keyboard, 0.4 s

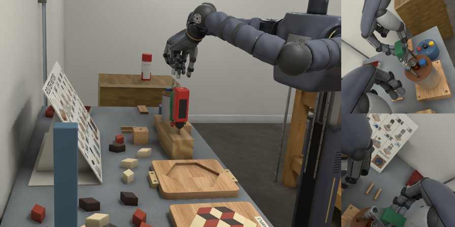R 39 247 1511, 0 100 1, -98 0 -21, 18, tips 15 29 124, 24 61 125, 6 62 125, -10 43 56, -22 42 51. L 67 251 1380, 0 100 0, 53 0 -85, 29, tips 15 -25 125, 24 -69 126, 6 -69 126, -10 -40 66, -21 -39 60. Base. Camera 509, 2 28 96, 100 -7 0

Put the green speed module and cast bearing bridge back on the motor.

R> f5 x15 L> x1
